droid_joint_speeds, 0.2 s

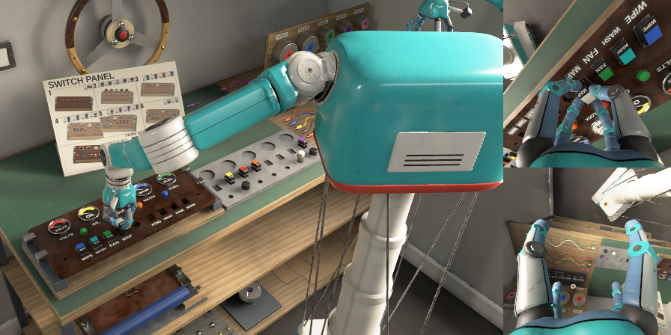R joints 79 47 -46 112 99 -112 -8, 387 -159 473, 0 0 -100, 0 100 0, 126, tips 0 -73 123, 72 0 123, 0 72 123, -72 0 123. L joints -51 66 14 88 75 -56 -77, 56 697 102, -4 6 -100, -60 80 7, 13, tips 0 12 123, 20 0 123, 0 -14 123, -17 0 123. Torso joints 680. Base. Camera -996 509 1111, 78 -11 -62, -9 -99 6

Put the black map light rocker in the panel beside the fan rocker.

[0.01, -0.01, -0.01, -0.01, 0.00, 0.00, 0.01, 0.00, 0.000, 0.000, 0.000, 0.000, 0.000, 0.000, 0.000, 0.000, 0.000, 0.000, 0.000, 0.000, 0.08, -0.02, -0.07, -0.07, -0.02, 0.00, -0.01, 1.00, 0.000, 0.000, 0.000, 0.000, 0.000, 0.000, 0.000, 0.000, 0.000, 0.000, 0.000, 0.000, 0.000, 0.000, 0.000, 0.00]
